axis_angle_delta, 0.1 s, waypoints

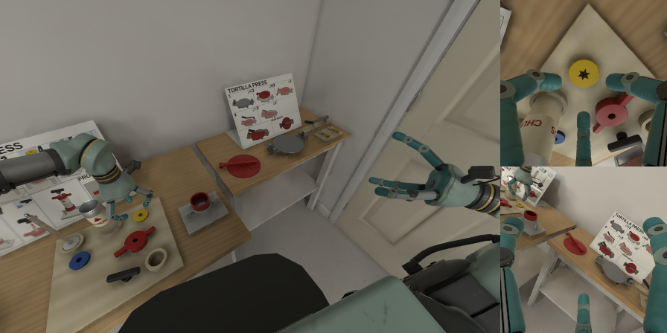R 276 -439 270, 79 60 -7, 60 -80 -4, 142, tips 0 -82 147, 71 41 147, -71 41 147. L 557 216 59, 0 0 -100, -10 -99 0, 58, tips 0 37 138, 32 -18 138, -32 -19 138. Base. Camera 102 -30 575, 68 -25 -69, -35 -94 0

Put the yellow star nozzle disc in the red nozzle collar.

right position: 0.0 0.0 0.0; rotation: -0.97 -0.15 0.18 0.1
left position: 0.1 0.0 -3.1; rotation: -0.54 -0.37 0.75 0.7; gripper: 5.8; thumb: 0.0 0.0 0.0; index: 0.0 0.0 0.0; middle: 0.0 0.0 0.0
base: 0.0 0.0 0.0
